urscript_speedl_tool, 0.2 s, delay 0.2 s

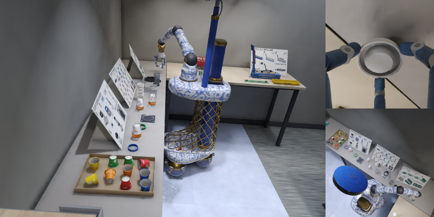R 35 805 2502, 4 100 0, -32 1 95, 65, tips 0 -39 147, 35 20 146, -36 21 146. Base. Camera 877, 3 46 88, 100 -7 0

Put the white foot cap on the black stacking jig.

speedl(in_tool([0.113, -0.232, -0.075, 0.27, -0.30, -0.91]), a=5)
rq_move(165)
set_thumb([0.000, 0.000, 0.000])
set_index([0.000, 0.000, 0.000])
set_middle([0.000, 0.000, 0.000])
set_base([0.000, 0.000, 0.00])
